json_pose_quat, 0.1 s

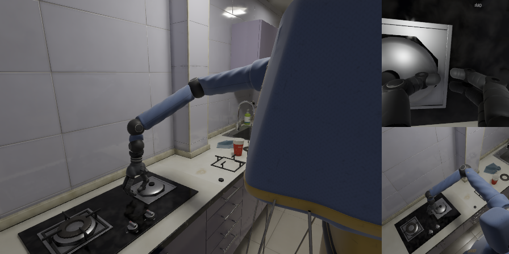R 779 -91 24, 2 10 -99, 21 97 10, 17, tips 0 -21 158, 15 19 161, -15 19 161. Base. Camera 72 656 637, 43 -87 -25, -90 -44 -1
{"arm": {"position": [0.779, -0.091, 0.024], "rotation": [0.007, 0.105, 0.993, 0.050], "gripper": 0.017, "thumb": [0.000, -0.021, 0.158], "index": [0.015, 0.019, 0.161], "middle": [-0.015, 0.019, 0.161]}, "base": [0.000, 0.000, 0.000]}

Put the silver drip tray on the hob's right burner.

{"arm": {"position": [0.779, -0.092, 0.025], "rotation": [0.007, 0.105, 0.993, 0.051], "gripper": 0.040, "thumb": [0.000, -0.034, 0.161], "index": [0.015, 0.030, 0.161], "middle": [-0.015, 0.030, 0.161]}}
